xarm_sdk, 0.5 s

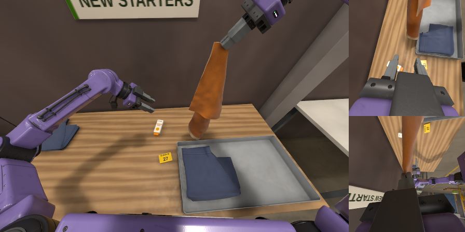R 537 -147 613, 12 59 -80, -97 -10 -21, 3. L 522 122 354, 19 -65 -73, -98 -10 -17, 44. Base. Camera 128 2 735, 66 2 -75, 3 -100 0
right.set_servo_cartesian([536.7, -147.3, 613.5, -165.1, 34.1, -76.0])
right.set_gripper_position(24)
left.set_servo_cartesian([522.3, 121.7, 354.4, -167.3, -41.2, -92.8])
left.set_gripper_position(400)
base.move(0.0, 0.0, 0.0)

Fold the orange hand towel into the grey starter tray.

right.set_servo_cartesian([536.6, -147.4, 613.7, -165.1, 34.2, -76.1])
right.set_gripper_position(0)
left.set_servo_cartesian([512.1, 75.5, 355.1, -172.1, -61.2, -91.2])
base.move(0.1, 0.0, 0.0)
